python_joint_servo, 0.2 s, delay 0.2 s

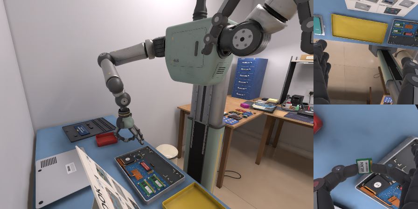R joints 73 41 -109 117 -69 -22 27, 357 -176 63, -5 1 -100, -73 69 5, 19, tips 0 -21 129, 23 83 142, 0 16 131, -23 88 141. L joints -5 138 21 117 -74 47 -135, 412 363 513, 0 0 -100, 0 -100 0, 126, tips 0 76 145, 23 -74 147, 0 -74 147, -23 -74 147. Torso joints 852. Base. Camera 690 464 482, -62 -73 -28, -77 64 3
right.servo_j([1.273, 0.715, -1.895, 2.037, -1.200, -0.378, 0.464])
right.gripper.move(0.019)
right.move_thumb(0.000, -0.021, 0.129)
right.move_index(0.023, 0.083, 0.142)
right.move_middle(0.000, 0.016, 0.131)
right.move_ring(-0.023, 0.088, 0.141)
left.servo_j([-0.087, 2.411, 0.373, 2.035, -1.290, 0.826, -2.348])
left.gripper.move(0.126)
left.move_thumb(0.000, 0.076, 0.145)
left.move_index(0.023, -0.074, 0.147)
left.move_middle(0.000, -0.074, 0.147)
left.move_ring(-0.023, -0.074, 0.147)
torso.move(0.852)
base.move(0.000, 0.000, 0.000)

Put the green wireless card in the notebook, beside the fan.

right.servo_j([1.259, 0.420, -1.940, 1.888, -1.177, -0.347, -0.013])
right.gripper.move(0.005)
right.move_thumb(0.000, -0.017, 0.127)
right.move_index(0.023, 0.082, 0.142)
right.move_middle(0.000, 0.010, 0.128)
right.move_ring(-0.023, 0.087, 0.141)
left.servo_j([-0.085, 2.411, 0.374, 2.036, -1.290, 0.827, -2.346])
